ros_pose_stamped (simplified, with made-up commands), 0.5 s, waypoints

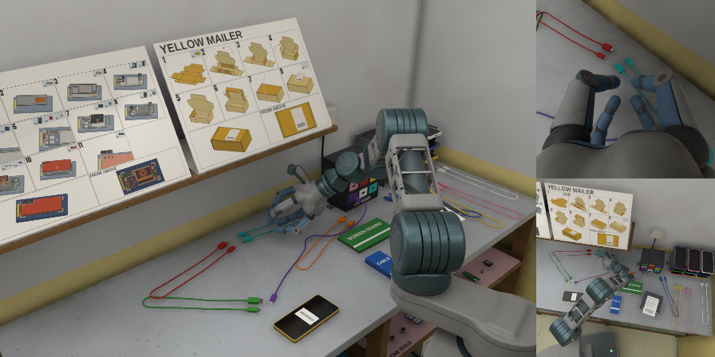R 686 -240 62, 68 34 -65, -10 -84 -54, 32, tips 0 -26 157, 26 0 157, 0 26 157, -26 0 158. Base. Camera 37 814 854, 48 -74 -47, -85 -53 -1
pose: {position: {x: 0.6856, y: -0.2404, z: 0.0617}, orientation: {x: -0.897, y: 0.146, z: -0.336, w: 0.246}}
gripper: {position: 0.0321}
thumb: {thumb_x: 0.0000, thumb_y: -0.0255, thumb_z: 0.1575}
index: {index_x: 0.0256, index_y: 0.0000, index_z: 0.1572}
middle: {middle_x: 0.0000, middle_y: 0.0256, middle_z: 0.1573}
ring: {ring_x: -0.0259, ring_y: 0.0000, ring_z: 0.1577}
base: {forward: 0.0000, left: 0.0000, turn_left: 0.000}

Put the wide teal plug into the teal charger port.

pose: {position: {x: 0.6883, y: -0.2425, z: 0.0588}, orientation: {x: -0.897, y: 0.147, z: -0.338, w: 0.244}}
gripper: {position: 0.0328}
index: {index_x: 0.0252, index_y: 0.0000, index_z: 0.1573}
middle: {middle_x: 0.0000, middle_y: 0.0258, middle_z: 0.1574}
ring: {ring_x: -0.0258, ring_y: 0.0000, ring_z: 0.1578}
